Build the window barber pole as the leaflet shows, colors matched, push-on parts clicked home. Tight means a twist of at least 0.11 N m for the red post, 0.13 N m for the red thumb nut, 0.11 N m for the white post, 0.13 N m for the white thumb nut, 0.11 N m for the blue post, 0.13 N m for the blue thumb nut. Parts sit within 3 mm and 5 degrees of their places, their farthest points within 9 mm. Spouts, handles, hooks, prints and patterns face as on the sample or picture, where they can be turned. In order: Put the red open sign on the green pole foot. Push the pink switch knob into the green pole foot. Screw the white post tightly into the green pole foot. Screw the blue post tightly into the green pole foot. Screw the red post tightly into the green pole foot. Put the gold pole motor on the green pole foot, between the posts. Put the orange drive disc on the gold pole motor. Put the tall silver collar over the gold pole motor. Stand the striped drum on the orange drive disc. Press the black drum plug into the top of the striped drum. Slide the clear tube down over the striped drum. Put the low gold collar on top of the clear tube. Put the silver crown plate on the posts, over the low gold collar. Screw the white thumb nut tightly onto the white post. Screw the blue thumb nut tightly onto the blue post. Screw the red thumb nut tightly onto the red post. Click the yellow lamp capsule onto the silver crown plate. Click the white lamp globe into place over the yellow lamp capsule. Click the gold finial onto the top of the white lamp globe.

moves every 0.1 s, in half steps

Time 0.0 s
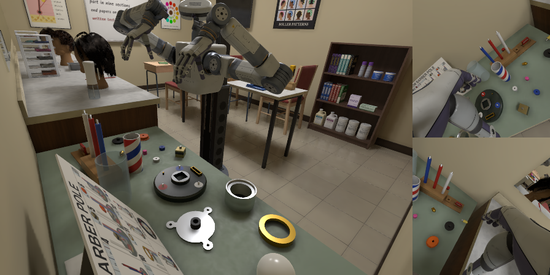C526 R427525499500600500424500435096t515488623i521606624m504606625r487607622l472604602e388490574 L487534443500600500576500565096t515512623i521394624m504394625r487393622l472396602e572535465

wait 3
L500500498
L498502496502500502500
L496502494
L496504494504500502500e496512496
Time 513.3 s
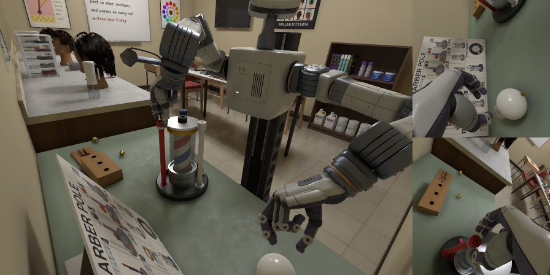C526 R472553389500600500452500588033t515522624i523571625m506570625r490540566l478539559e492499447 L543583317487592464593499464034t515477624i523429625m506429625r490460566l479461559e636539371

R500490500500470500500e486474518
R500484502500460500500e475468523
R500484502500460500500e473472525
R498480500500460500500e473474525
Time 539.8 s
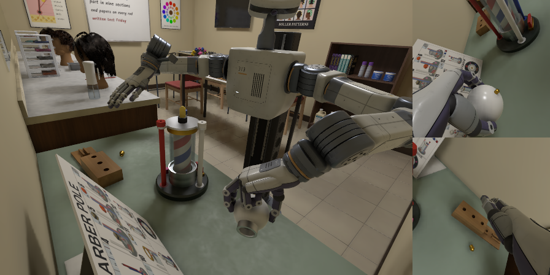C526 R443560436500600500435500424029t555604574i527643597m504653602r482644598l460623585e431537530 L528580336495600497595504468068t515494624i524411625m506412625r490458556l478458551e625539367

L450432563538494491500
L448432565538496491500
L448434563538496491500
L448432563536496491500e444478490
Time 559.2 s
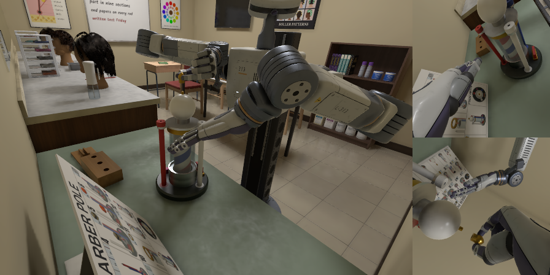C526 R486526399418518446554499416005t515534624i516563625m507545562r490542556l478542551e442511486 L510561345500600500589500455030t556396574i527356597m504347602r482355598l460377585e601536363

R502520498500498502500
R500510502
hold
hold
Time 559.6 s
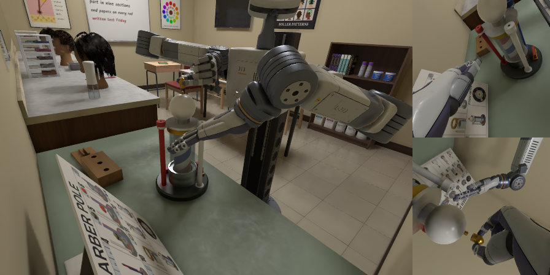C526 R487529398418517446555499416005t515534624i516563625m507545562r490542556l478542551e442511485 L510561346500600500589500455030t556396574i527356597m504347602r482355598l460377585e601536363

hold
R500512500502500498500
R502522500
R502526500
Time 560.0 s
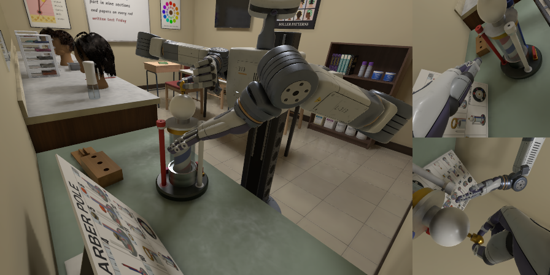C526 R487531398418519446555500416005t515534624i516563625m507545562r490542556l478542551e442513485 L510561346500600500589500455030t556396574i527356597m504347602r482355598l460377585e601536363

R502522500
R500514500
hold
R502504502
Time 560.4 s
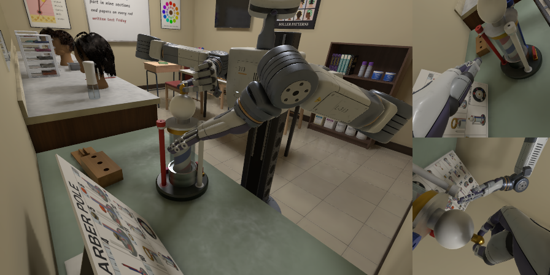C526 R487533398418518446555499416005t514534624i515564625m507545562r490542556l478542551e442514484 L510561346500600500589500455030t556396574i527356597m504347602r482355598l460377585e601536363

hold
Rt504512497r500501500
Rt502506498i501493498
R500500500500500500500t500500499i500499500r500499500
R500498500t500498500i500502500r500499500
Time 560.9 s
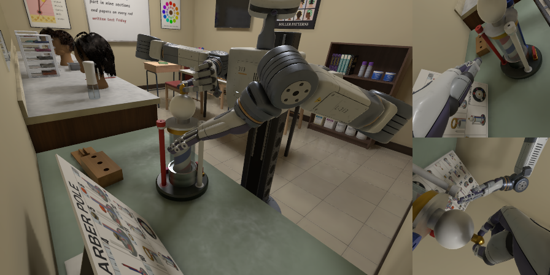C526 R487533398418518446555499416007t514533624i515564625m507545562r490543556l478542551e442514484 L510561346500600500589500455030t556396574i527356597m504347602r482355598l460377585e601536363

Rt500496500i500504500
R500486502t500492501i500506500m500500502r500499502l500499501
R500466500t501492500i500506500m500499507r500497503l501497503
R500454498502498492500i500502500m500498508r500499506l501498505
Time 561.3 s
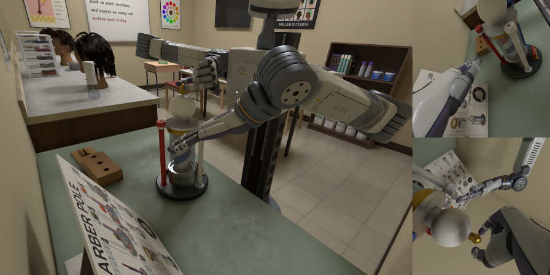C526 R487530398418518446555499416016t514526624i515570625m507544565r490541558l478540552e442513485 L510561346500600500589500455030t556396574i527356597m504347602r482355598l460377585e601536363

R502458498507494476500t501498500m500499507l500499503
R504470498511492466500m500500505r500500503l500500502
R504482496511490462500m500500502r500500502l500500502e489498526
R504490494511490462500m500500502r500500502
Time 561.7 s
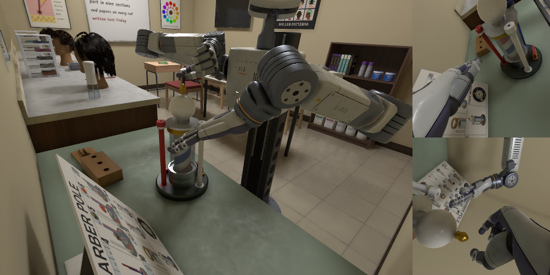C526 R488524398426538444558493419018t515524624i515570625m507543573r490540563l478539556e440511489 L510561346500600500589500455030t556396574i527356597m504347602r482355598l460377585e601536363

R502492494511490462500r500500502
R502492496511490462500r500500502l501500502
R500492496511490462500r500500502
R502494496511490462500
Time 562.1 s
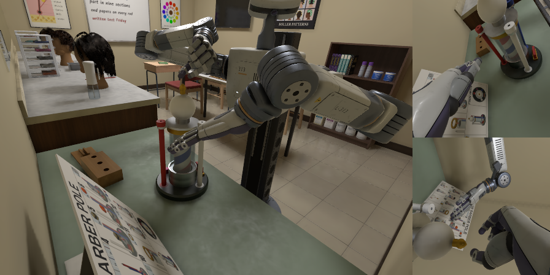C526 R489524397443559443561483422018t515524624i515570625m507543573r490540565l479539558e438513493 L510561346500600500589500455030t556396574i527356597m504347602r482355598l460377585e601536363

R502494494511492462500l500500501
R500494494511492462500
R500494494511490462500
R500494494511490462500
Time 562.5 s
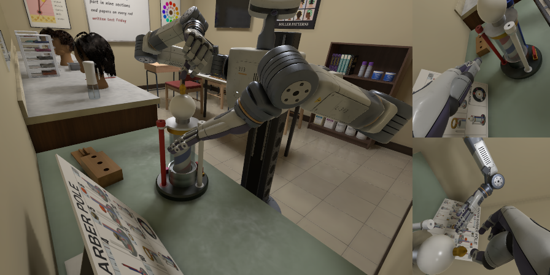C526 R490523396465576445560473424018t515524624i515570625m507543574r490540566l479539559e436517495 L510561346500600500589500455030t556396574i527356597m504347602r482355598l460377585e601536363

R500496494511490462500
R502496494511490462500
R502496494511490462500
R500496492511490462500e498520498
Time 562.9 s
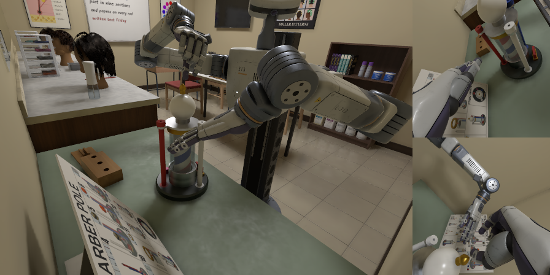C526 R492522395491586450557464426018t515524624i515570625m507543574r490540566l479539559e435522496 L510561346500600500589500455030t556396574i527356597m504347602r482355598l460377585e601536363

R500498492511490462500
R500498494511492464500
R502498494511492466500
R500498494509492472500
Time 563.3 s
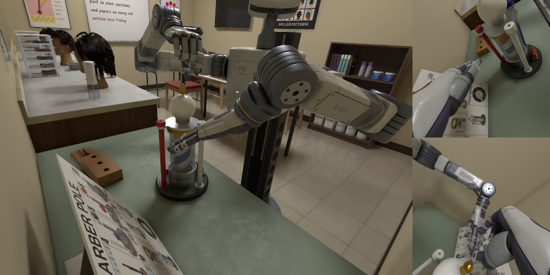C526 R493522394516589457551456426018t515524624i515570625m507543574r490540566l479539559e435527494 L510561346500600500589500455030t556396574i527356597m504347602r482355598l460377585e601536363

R500500496507494480500
R500500498502498488500
hold
hold
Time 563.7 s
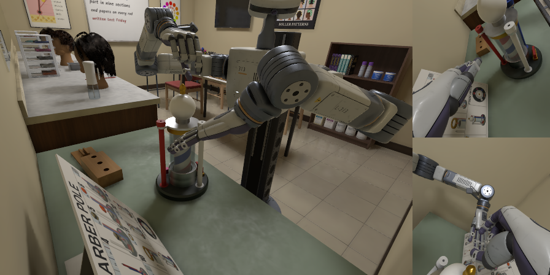C526 R493522393526588460548452426018t515524624i515570625m507543574r490540566l479539559e435530494 L510561346500600500589500455030t556396574i527356597m504347602r482355598l460377585e601536363

Ri500501500
Rt515505501i500508501m499499505r500500501
Rt540525492i501534497m498508530r499500517l501498505
Rt550545477i504558484m496551551r496527548l497507528
